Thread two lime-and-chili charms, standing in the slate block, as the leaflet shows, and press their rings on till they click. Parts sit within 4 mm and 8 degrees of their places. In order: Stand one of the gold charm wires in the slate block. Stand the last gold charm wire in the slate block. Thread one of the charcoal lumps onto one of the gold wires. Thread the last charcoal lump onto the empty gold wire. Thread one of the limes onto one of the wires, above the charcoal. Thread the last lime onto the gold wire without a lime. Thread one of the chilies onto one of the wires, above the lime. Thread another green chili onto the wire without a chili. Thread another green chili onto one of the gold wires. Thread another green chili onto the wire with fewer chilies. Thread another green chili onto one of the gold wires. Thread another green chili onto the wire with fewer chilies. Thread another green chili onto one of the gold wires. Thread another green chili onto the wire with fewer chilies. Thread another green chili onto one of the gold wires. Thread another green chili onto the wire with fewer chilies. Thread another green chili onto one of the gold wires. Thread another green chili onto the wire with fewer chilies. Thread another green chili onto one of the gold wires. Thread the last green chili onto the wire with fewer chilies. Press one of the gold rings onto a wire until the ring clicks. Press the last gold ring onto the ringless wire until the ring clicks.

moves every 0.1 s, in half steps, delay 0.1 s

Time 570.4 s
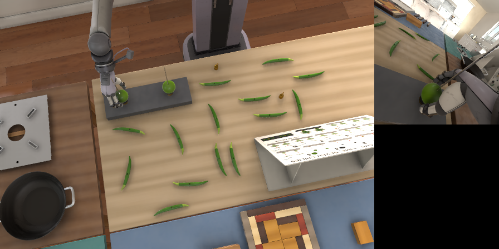C572 R432758362523597496481500402057t513504605i520573605m506573605r492535551e429719462

R464480509r500499503
R436466522500496502500r500500502
R422454535500488502500
R425452550500468502500
R438456565499448504500
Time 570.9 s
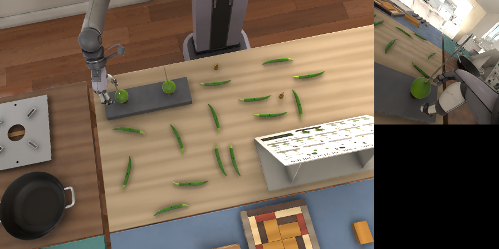C572 R422752366523597497485500401054t513506605i520573605m506572605r492534555e429720463

R459460575499432504500
R474464580497428505500
R487466575497438504500
R493470566500454502500
R497480546500472502500
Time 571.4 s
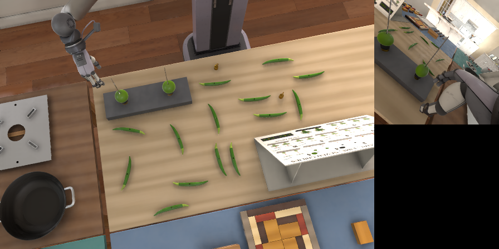C572 R414745380520598504526499403054t513506605i520573605m506572605r492534555e429721465

hold
hold
hold
hold
hold
B501494503
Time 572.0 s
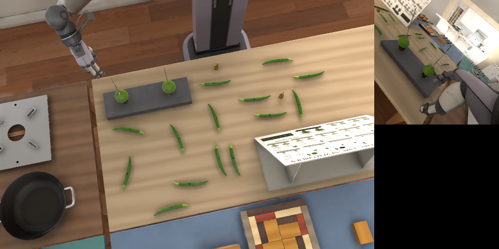C572 R414744385519598506534499406054t513506605i520573605m506572605r492534555e429721466

B503485509
B505473516
B508463521
B510454526
B512447531
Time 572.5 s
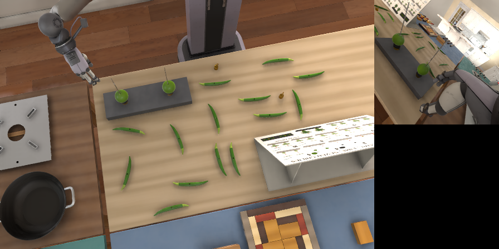C572 R408743374519598507539499408054t513506605i520573605m506572605r492534555e417721453

B513440535
R502498498 B514436538
B515433539
B515433539
B515434539
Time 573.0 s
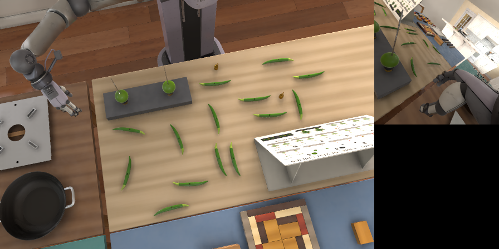C572 R393743344518598509551499414054t513506605i520573605m506572605r492534555e391721423

B514437537
B513442534
B511449530
B510458525
B507467519
